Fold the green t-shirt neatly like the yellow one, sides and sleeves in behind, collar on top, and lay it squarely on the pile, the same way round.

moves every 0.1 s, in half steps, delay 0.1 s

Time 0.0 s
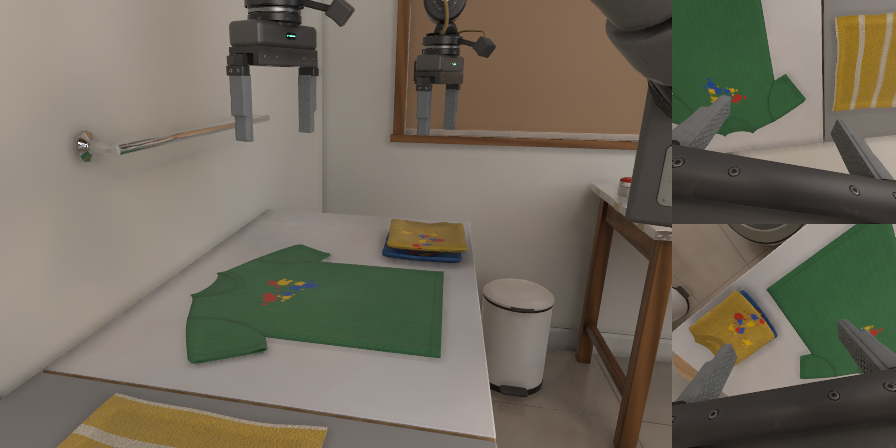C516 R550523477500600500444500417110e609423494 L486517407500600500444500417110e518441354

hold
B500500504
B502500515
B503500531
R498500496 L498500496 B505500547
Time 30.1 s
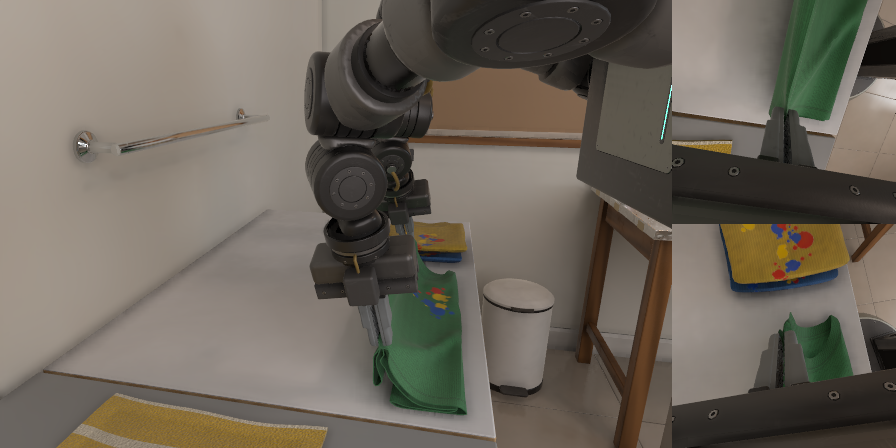C516 R539575480527584547596480479004e536469484 L518576382524595520596480479003e527483317

R478516506492500482500 L478514504496500482500
R478516504492500482500 L478516504496500484500
R476516506492502484500 L476518506496500484500
R474518506492502484500 L474518508496500484500
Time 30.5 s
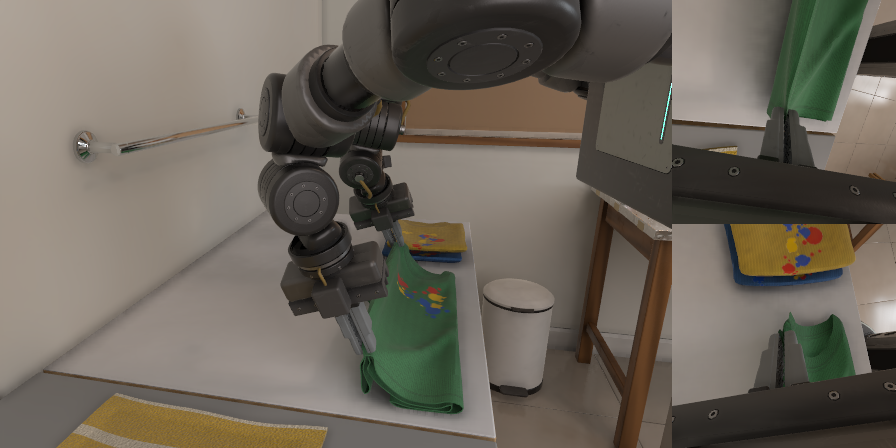C516 R535579481539582542592467480004e535474483 L513579382537591517592466480003e523486327

R474520508492502486500 L472518506496500484500
R474520506494500488500 L476518506496502488500
R478518506496500492500 L478518504496502492500
R480516504 L482518504498500496500
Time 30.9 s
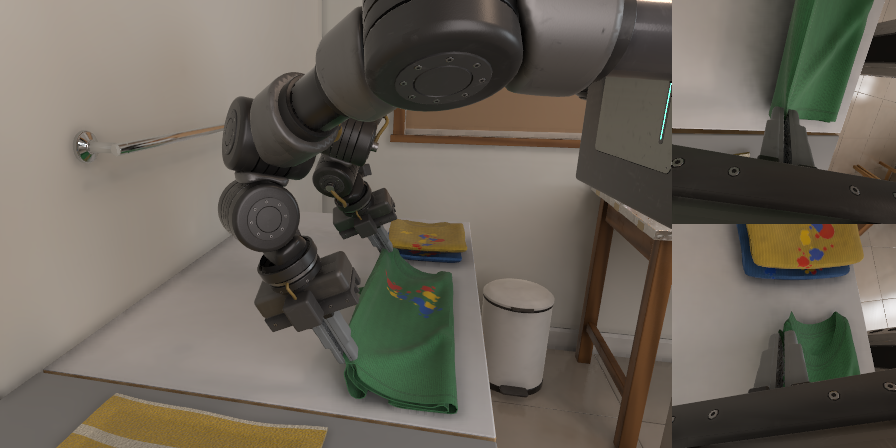C516 R529583482548579537588456482004e533482479 L508583384547587514588456480003e520491342

R484516504 L482516504
R486514504 L484516504
R488514504 L486514502
R488514504 L488514502
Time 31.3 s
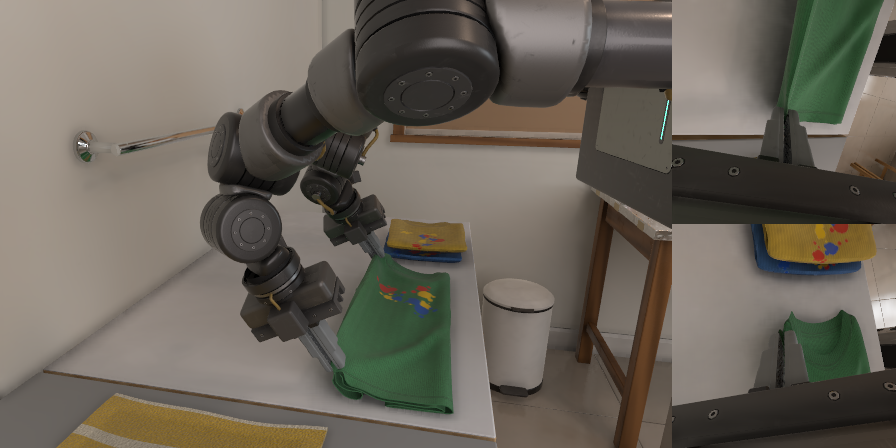C516 R526585482548579537587455482004e533485478 L504586384548586514587455481003e520493346

R490512502 L490512502
R494508502
hold
hold
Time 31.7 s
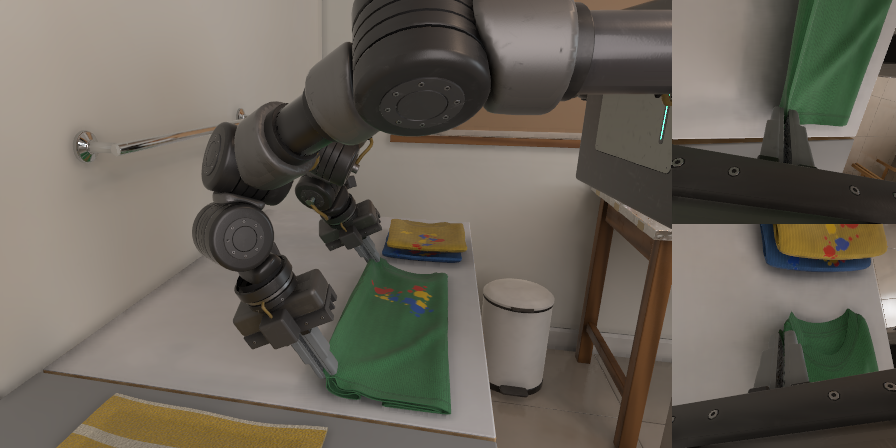C516 R524588483548579537588455482004e532489477 L502588385548587514587455481003e519495349

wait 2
L500500500
R500502500 L500502500
R496506502 L496506502
R492510502 L492510502
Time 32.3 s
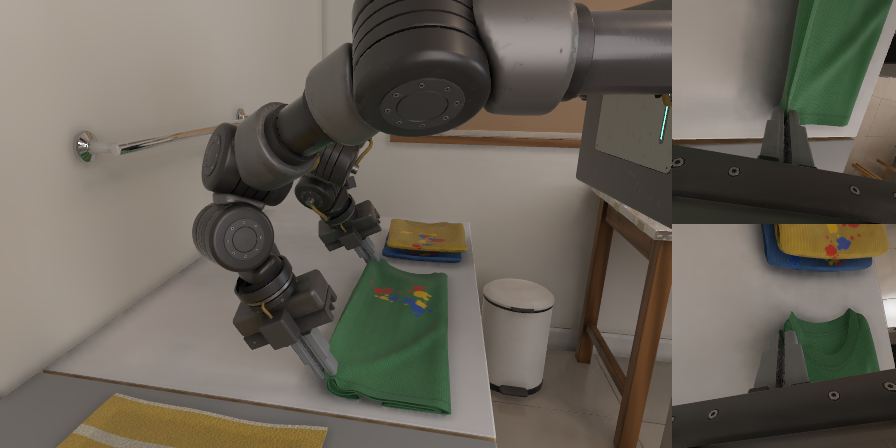C516 R524588483548579537588455482004e532489477 L502588385548587514587455481003e519495349

R490512502 L490512502
R492512502 L490512502
R492510502 L492510502
R494510502 L494510500
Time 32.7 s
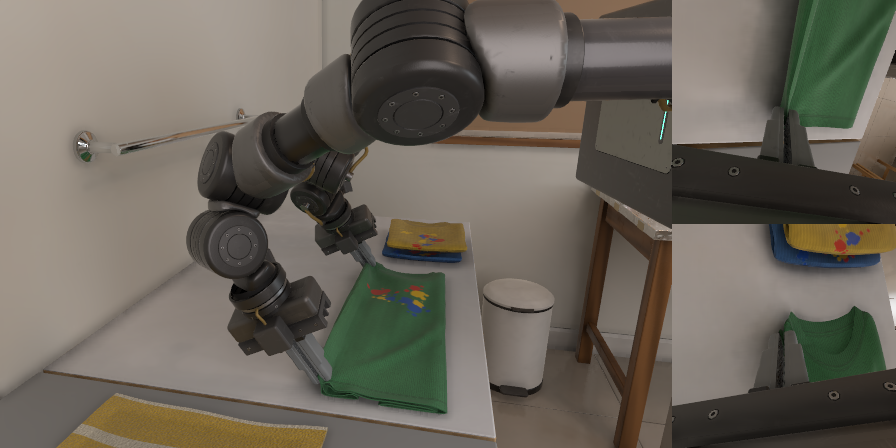C516 R522591483548579537588455482004e532494476 L500591385548587514587455481003e519497353

R496510502 L496510500
R496508502 L498508500
hold
L500500500
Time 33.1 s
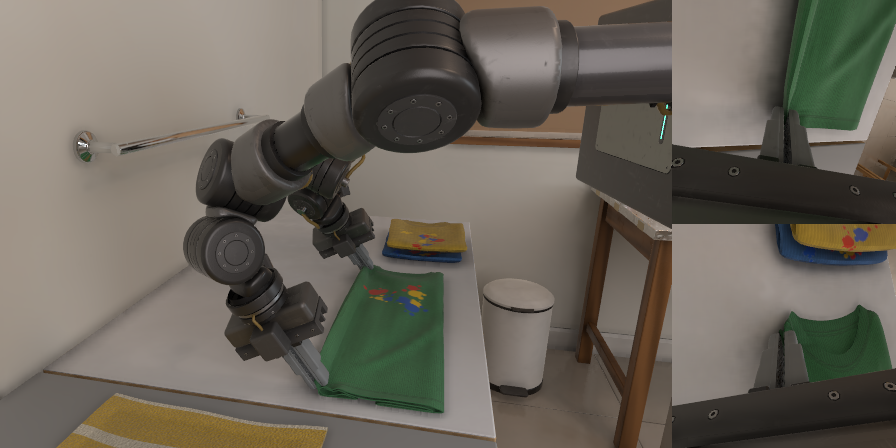C516 R521592484548579537588455482004e532496476 L500592385548587514587455481003e519499354

hold
hold
R496498502500502500500 L494498500
R490494502498502502500 L490496502500500502500
R488494504496502502500 L488494504
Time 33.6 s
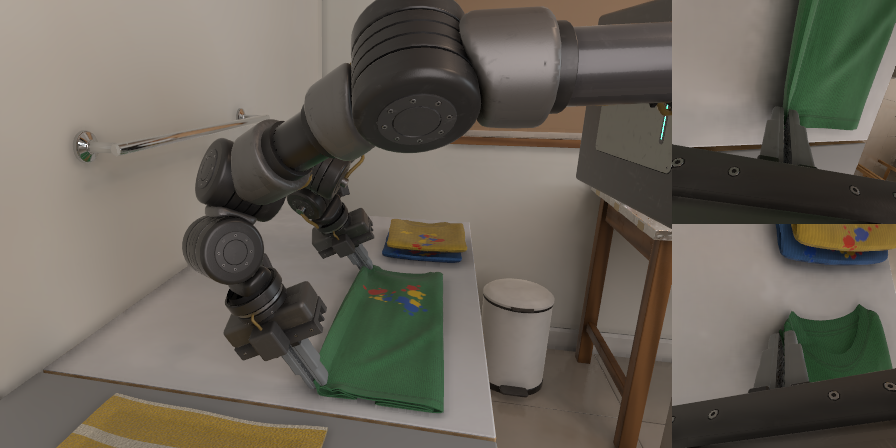C516 R520592484548580536588456481004e532496476 L499592385548587514587455481003e519498355

R488496504496502504500 L488496504500500502500
R490498504496502504500 L488498502
R490500502 L490500502500500502500
R490500502496502502500 L490500502
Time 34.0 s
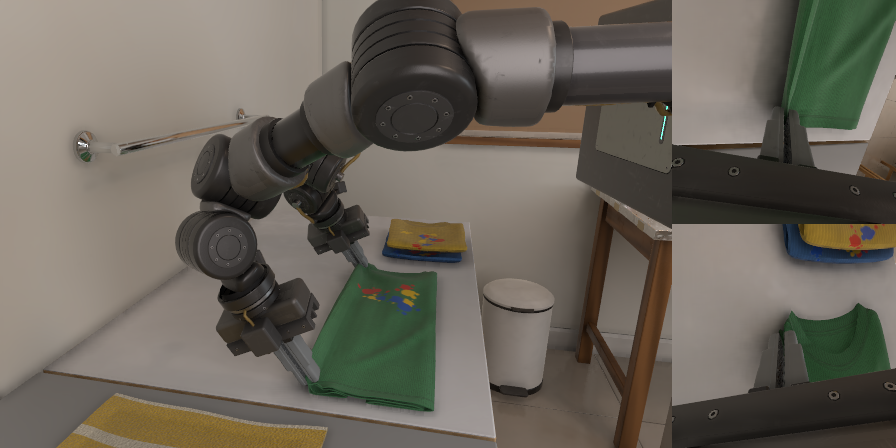C516 R518591484547582534588457481004e532495478 L496591386547587514588456481003e519499357

R490502502 L490500502502500502500
R490502502498502502500 L490502502
R492504502498500502500 L492504502500500502500
hold
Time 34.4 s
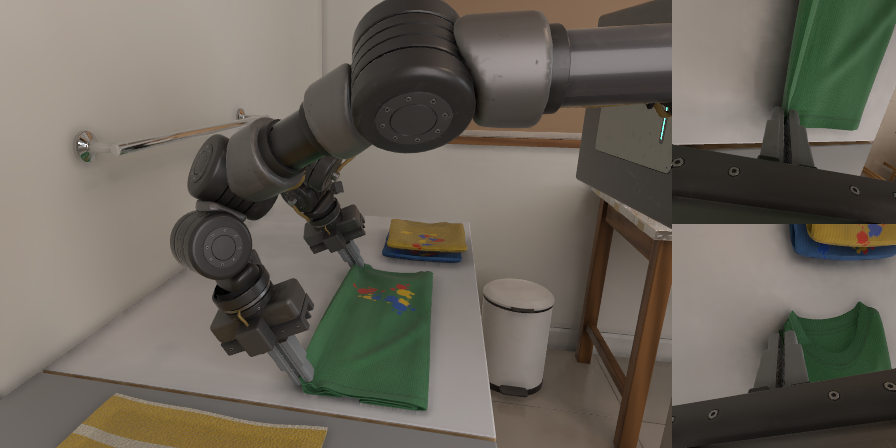C516 R516592484546583532589458481004e532496478 L495592387546588515588457480003e520499358

R498502502 L498502500
hold
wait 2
R498496500500502500510 L498496500500500500510
R496494502 L496494500
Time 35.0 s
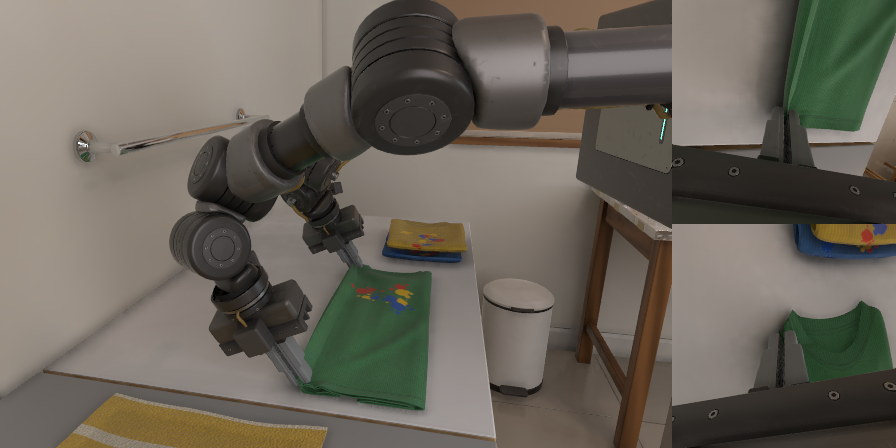C516 R516592485546583532589458482004e532496478 L494592387545588515589458481003e520500359

L496494502
R498498500500500500512 L498496502500500500512
R496494500 L494494502
R490490502500500500508 L490490502500500500508
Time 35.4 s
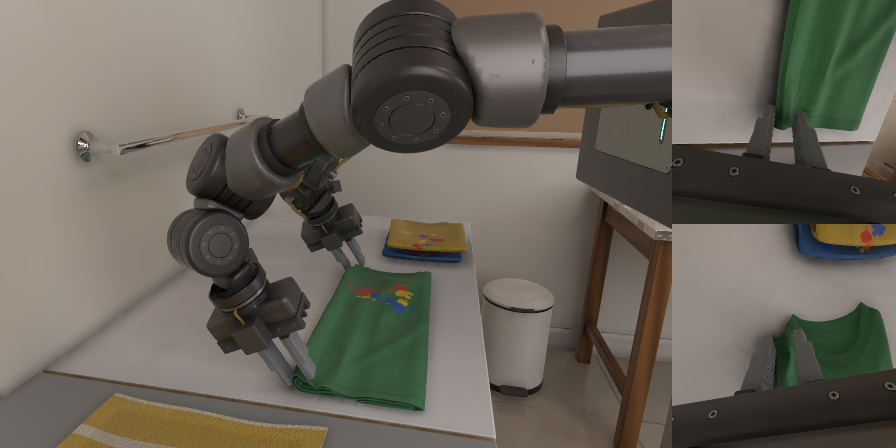C516 R515591485546583531589458481026e532496478 L493591387545588515589458481026e520499360

R486486504 L488488504
R486486504 L486486504
R482478504502500506500 L482478504502500506500
R480468504504500512506 L480468504504500512506
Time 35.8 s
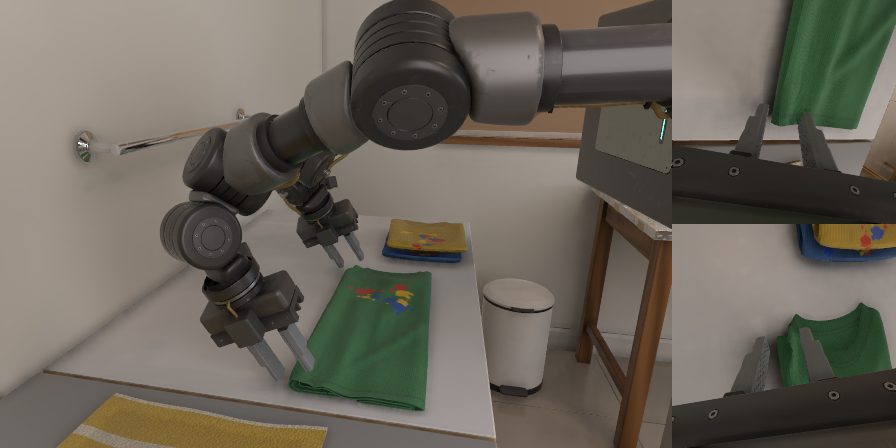C516 R512588485546583531589458481034e532496477 L491589387545588515589458481034e520498363

R480452506504500518500 L480452504504500518500
R486444504504498520500 L484446504504500520500
R492458502502500516500 L490458502504500516500
R496482500502500508500
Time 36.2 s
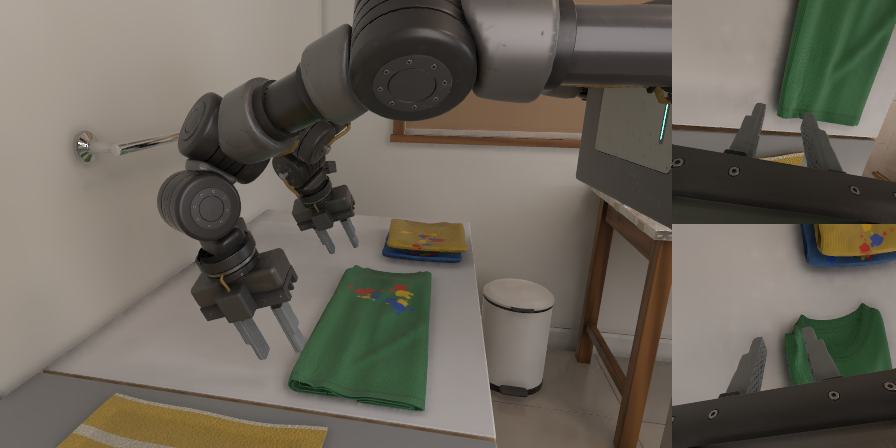C516 R509579486535587534593470481040e533485484 L487580388534592517593469480040e520489353

L500498500
hold
hold
hold
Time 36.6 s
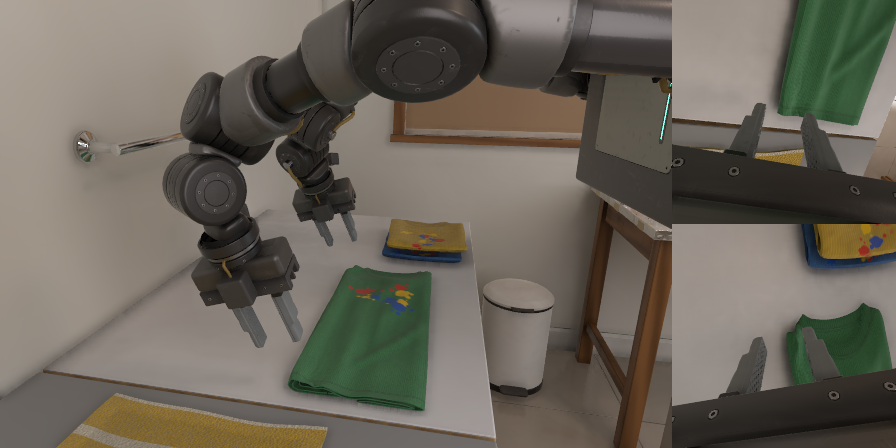C516 R508579486534588534594472480040e533485484 L487579388533593518593471479040e520488352

hold
R502500502
R502500502 L500500500
hold
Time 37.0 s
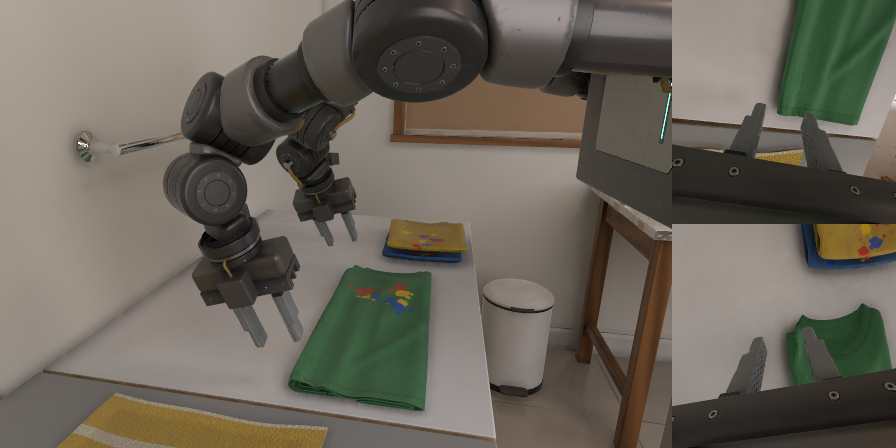C516 R509579486534588534594471480040e533485485 L487579388533593518593471480040e520488352

L502498500
hold
hold
R502496496498486502520 L500496502496488500520
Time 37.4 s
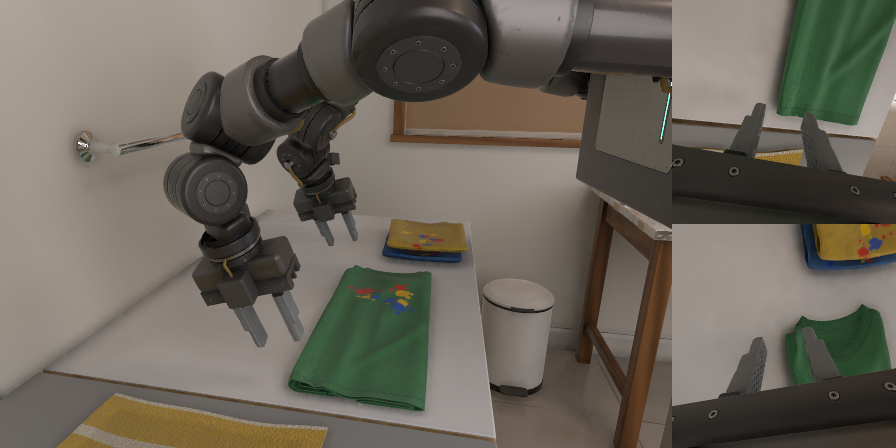C516 R509579486534588534594472480040e533484485 L487579388533593518593471479040e520488352

R504494492494474504500 L502494506492474502500
R508492484494466504500e508460514 L506492512490466502500
R512492476494466504500 L510494516488466502500
R516494468494466504500 L512496524488468502500
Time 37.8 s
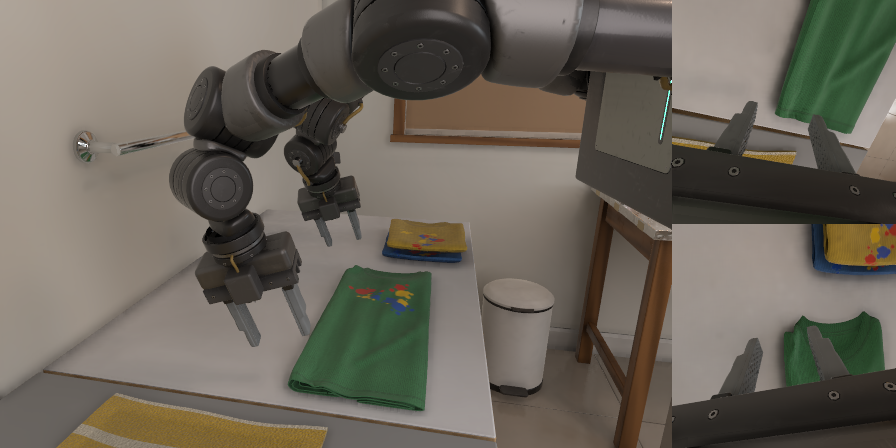C516 R509578485527589536596473494057e534480487 L487578389530594518595471494060e520488349

R516498462494466504500 L512498530490466502500
R520502456492466504500 L514500536490466502500
R524502448494466504500 L518500540490466502500
R526502442494466506500 L520502544490468502500
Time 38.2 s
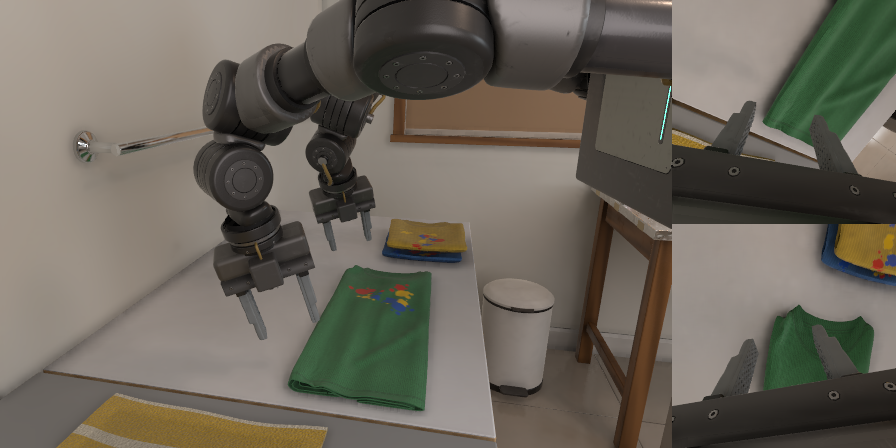C516 R513577478516591537595476518060e535475487 L490578395525595517594472518060e520488347

R528504436494464506500 L522504548490468502500
R530506434492464504500 L522506552490466502500
R532508430492464504500 L524508554490466502500
R532510430494466504500 L524508556488466502500
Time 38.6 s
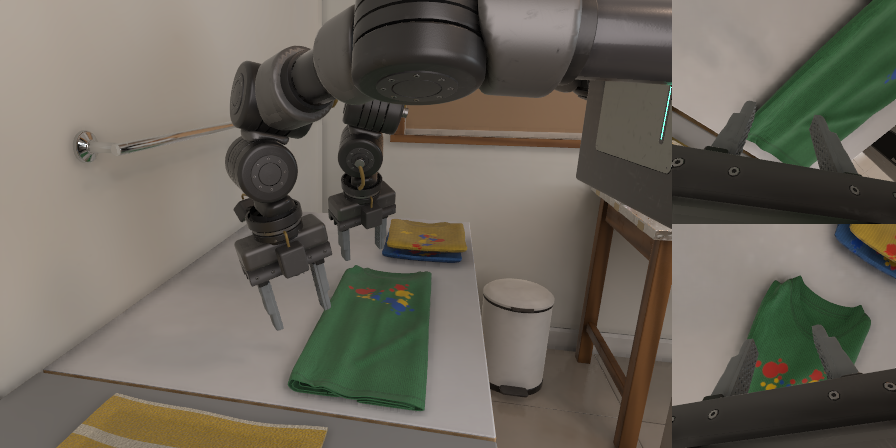C516 R518578466504593536589480541060e535473483 L494578404520597515588476540060e519490350

R532510428494466504500e502496452 L524510554488466502500
R532512428494466504500 L524510556490466502500
R532512430494466504500 L524512554490466502500e506508548
R532512432494466504500 L524512552490468502500e504500550
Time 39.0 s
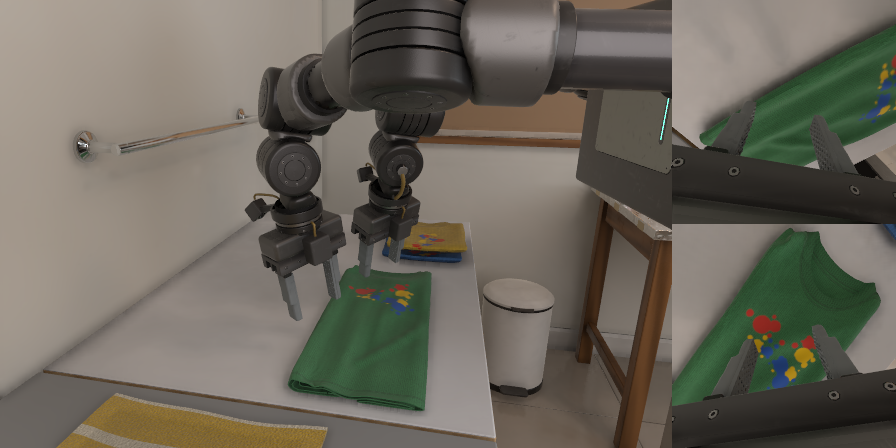C516 R525580451492595531575486564060e536473472 L499580416515598511575481564060e520493360

R530514434492466504500 L522514550490466502500e508500552
R528514440492466506500e500520468 L520514546490466502500
R524514444492466506500e498530480 L518514544490466502500e510506554
R522514450494464504500e498528482 L518514538488466502500e512502552
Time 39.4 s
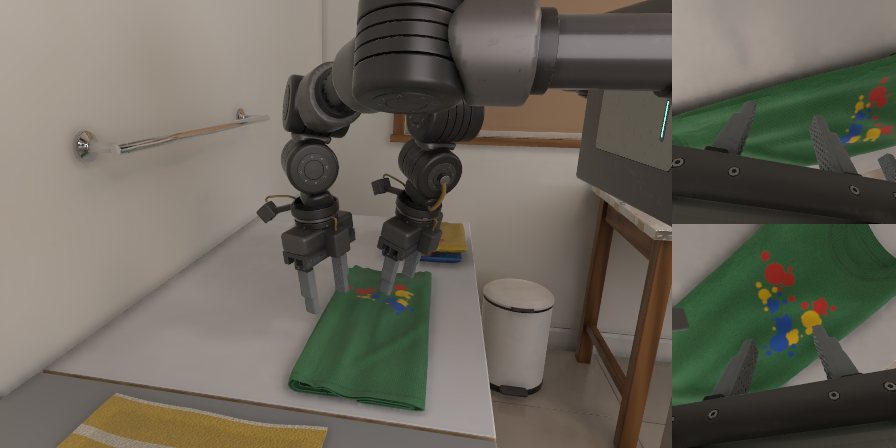C516 R531583440484596524561490578060e536474466 L502583425512599508560486578060e521494368

R518512458494466504500 L514512534488468502500e510502552
R516514464494466504500 L512512528490468502500e512506544
R514514470494466506500 L510512522490466502500e512506540
R510512480494464506500e494520510 L506512514490466502500e512500536
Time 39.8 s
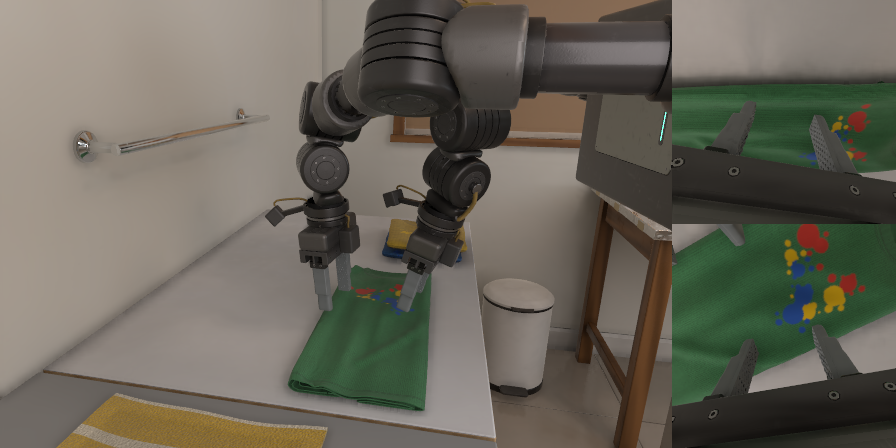C516 R535586430475596514539496592060e536479461 L505586432510600502539494592060e523495380

R506510488494468504500e490530528 L504512508490468502500e510504530
R502506496494480502500e492526526 L502506504492480502500e506504520
hold
R500500500500498500500 L500500500500498500500
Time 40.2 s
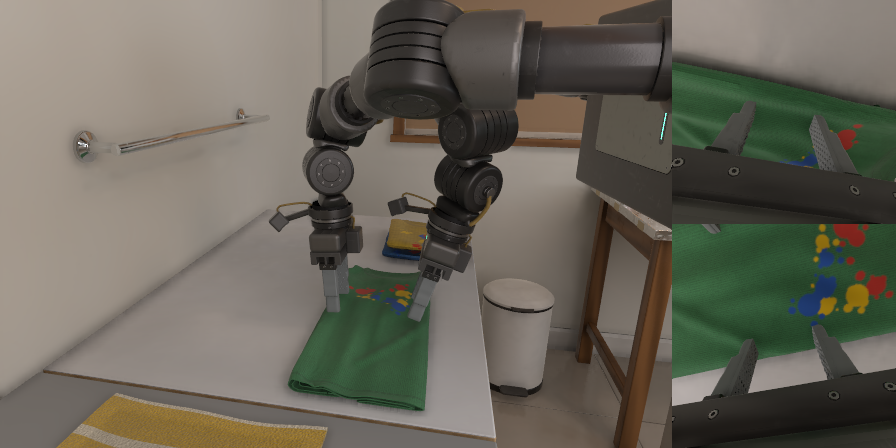C516 R536587428471596506522500598060e535483465 L506588434509600498522500598060e525495384

hold
hold
hold
hold
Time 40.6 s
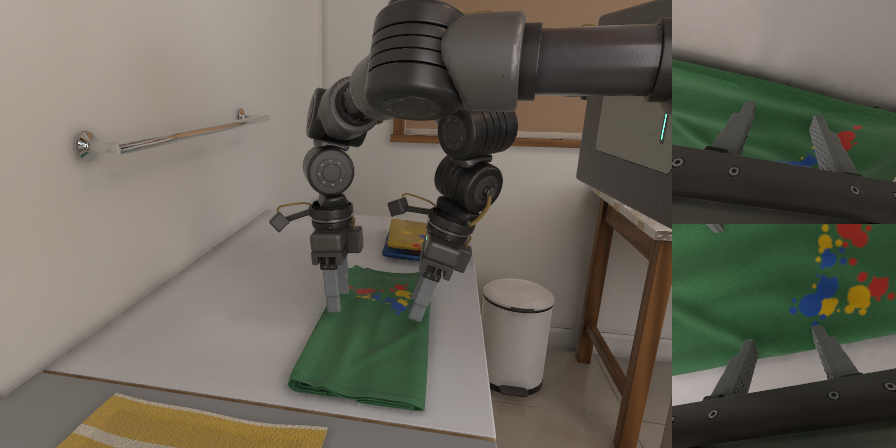C516 R536587428471596506521500598060e534483465 L506588434509600498521500598060e525496384

hold
R498500500
L498500500
hold
